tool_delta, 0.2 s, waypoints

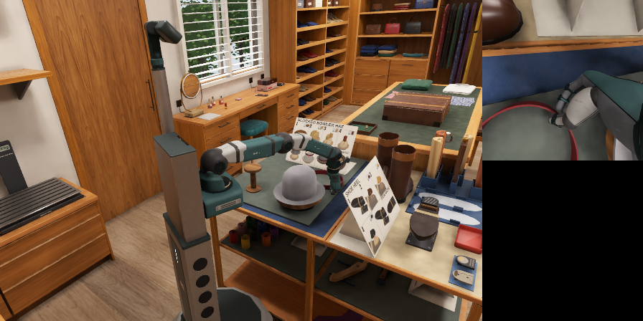R 455 917 1527, -1 80 60, 1 60 -80, 7, tips 15 18 125, 20 38 112, 5 40 109. Base. Camera 1698, -3 42 91, 100 6 0

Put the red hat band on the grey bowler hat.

R500500500500500500493t500509500i500500500m500500500 B500500500
